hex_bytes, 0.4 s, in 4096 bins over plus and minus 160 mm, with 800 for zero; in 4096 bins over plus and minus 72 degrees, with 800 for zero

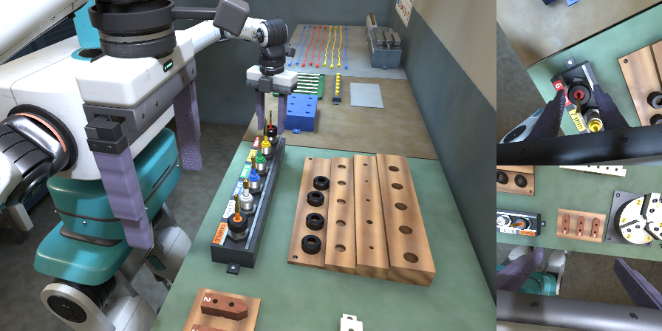R -97 253 313, 0 100 0, -25 0 -97, 128. L 54 478 882, 0 100 0, 87 0 -49, 50. Base. Camera 581, -1 57 82, 100 2 0

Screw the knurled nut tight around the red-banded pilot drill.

8008008008008008000008007FF8007F67FA2BE9B3800800800
